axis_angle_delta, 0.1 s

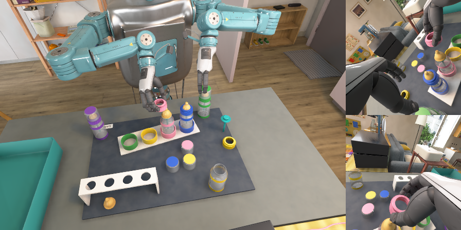R 498 -64 211, 30 33 -89, 75 -67 1, 45, tips 15 16 124, 21 75 125, 4 77 125. L 460 111 230, 0 0 -100, -94 34 0, 63, tips 15 -8 125, 21 -86 126, 4 -86 125. Base. Camera 1061 -136 734, -68 14 -72, 25 97 -5

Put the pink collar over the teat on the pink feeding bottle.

right position: -1.1 1.9 -0.8; rotation: 0.06 -0.02 1.00 8.3; gripper: 3.0; thumb: 0.0 1.1 -0.1; index: -0.1 -0.6 -0.1; middle: 0.0 -0.4 -0.1
left position: 0.0 0.0 0.0; thumb: 0.0 0.1 0.0; index: 0.0 0.0 0.0; middle: 0.0 -0.1 0.0
base: 0.0 0.0 0.0
